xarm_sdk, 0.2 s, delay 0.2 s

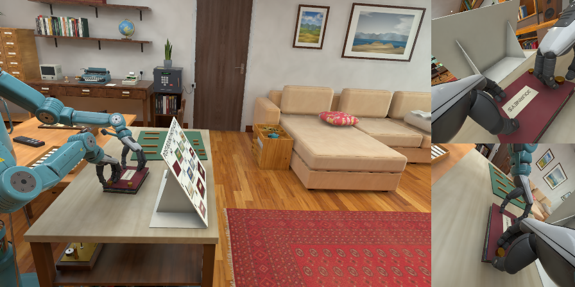R 441 -97 842, 0 -2 -100, 87 49 -1, 26, tips 15 27 124, 24 68 125, 7 67 125. L 552 -7 842, -21 -27 -94, -67 74 -7, 54, tips 18 -14 124, 21 -83 125, 5 -82 125. Base. Camera 293 -1109 1388, 49 79 -36, 86 -51 6
right.set_servo_cartesian([441.3, -96.6, 842.2, -179.5, 0.9, 119.5])
right.set_gripper_position(227)
right.move_thumb(14.8, 26.8, 123.8)
right.move_index(23.8, 67.5, 124.9)
right.move_middle(6.7, 67.3, 125.2)
left.set_servo_cartesian([552.1, -6.6, 841.7, -176.0, -19.6, -139.5])
left.set_gripper_position(478)
left.move_thumb(17.8, -13.8, 123.9)
left.move_index(21.2, -83.4, 125.5)
left.move_middle(4.7, -82.1, 124.9)
base.move(0.0, 0.0, 0.0)

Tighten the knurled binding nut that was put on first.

right.set_servo_cartesian([442.9, -97.3, 843.2, -179.6, -0.1, 167.9])
right.set_gripper_position(232)
right.move_thumb(14.9, 26.2, 123.8)
right.move_index(24.3, 67.8, 124.7)
right.move_middle(6.7, 67.2, 125.1)
left.set_servo_cartesian([550.2, -5.1, 835.4, -176.4, -19.7, -139.5])
left.set_gripper_position(519)
left.move_thumb(15.3, -10.0, 124.1)
left.move_index(21.1, -83.6, 125.5)
left.move_middle(4.5, -83.3, 124.9)
base.move(-0.1, -0.1, 0.0)
